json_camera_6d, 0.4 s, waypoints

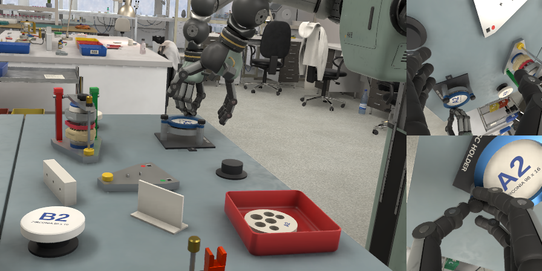R -39 -79 1364, -8 96 28, -64 16 -75, 15, tips 0 -15 144, 23 7 144, 0 18 147, -23 7 144. L -10 -74 1014, -46 79 40, -89 -39 -25, 112, tips 0 66 145, 23 -64 147, 0 -64 147, -23 -64 146. Base. Camera 1241, 8 -96 -27
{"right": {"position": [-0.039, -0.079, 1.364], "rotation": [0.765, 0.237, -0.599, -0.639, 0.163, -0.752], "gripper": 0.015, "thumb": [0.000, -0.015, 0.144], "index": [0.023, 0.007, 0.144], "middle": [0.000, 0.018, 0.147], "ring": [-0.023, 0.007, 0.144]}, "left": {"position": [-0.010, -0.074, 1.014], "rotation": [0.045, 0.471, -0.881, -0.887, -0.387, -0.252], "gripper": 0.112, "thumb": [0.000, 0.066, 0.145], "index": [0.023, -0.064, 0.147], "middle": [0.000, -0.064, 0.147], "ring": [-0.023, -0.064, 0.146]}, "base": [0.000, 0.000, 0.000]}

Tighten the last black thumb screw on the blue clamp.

{"right": {"position": [-0.037, -0.079, 1.361], "rotation": [-0.010, 0.271, -0.962, -0.997, -0.083, -0.012], "gripper": 0.000, "thumb": [0.000, -0.003, 0.139], "index": [0.023, 0.006, 0.143], "middle": [0.000, 0.003, 0.143], "ring": [-0.023, 0.005, 0.143]}, "left": {"position": [-0.010, -0.074, 1.014], "rotation": [0.045, 0.471, -0.881, -0.887, -0.387, -0.252], "gripper": 0.112, "thumb": [0.000, 0.066, 0.145], "index": [0.023, -0.064, 0.147], "middle": [0.000, -0.065, 0.147], "ring": [-0.023, -0.064, 0.146]}, "base": [0.000, 0.000, 0.000]}
